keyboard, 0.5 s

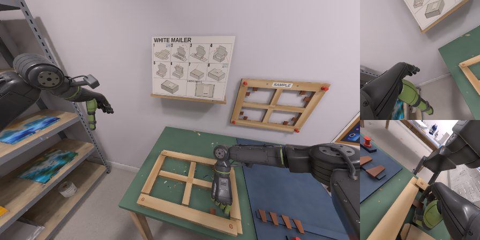R 183 580 236, 3 100 -4, -19 -4 -98, 9, tips 18 30 107, 18 62 108, 6 45 63, -10 43 56, -22 41 51. L -308 252 405, 0 100 1, -5 1 -100, 96, tips 15 12 123, 21 -106 124, 4 -106 125, -13 -107 122, -28 -104 102. Base. Camera 589, 0 54 84, 100 0 0

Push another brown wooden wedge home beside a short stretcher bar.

R> a2 f1 l1 x9
